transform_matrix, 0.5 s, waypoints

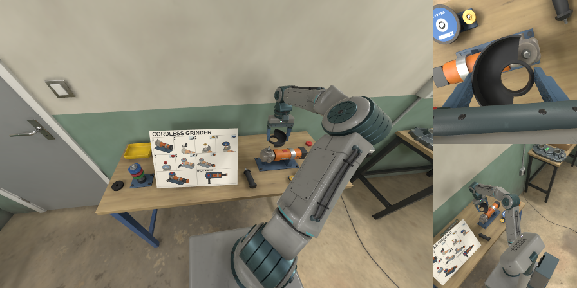R 525 -255 189, -22 -4 -97, 23 97 -9, 83. Base. Camera 5 138 703, 71 -10 -70, -14 -99 0
matrix: -0.947 0.229 -0.225 0.525 0.243 0.969 -0.036 -0.255 0.210 -0.089 -0.974 0.189; gripper: 0.083
base: 0.000 0.000 0.000

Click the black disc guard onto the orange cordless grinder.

matrix: -0.943 -0.138 -0.304 0.507 -0.129 0.990 -0.048 -0.226 0.307 -0.006 -0.952 0.181; gripper: 0.073
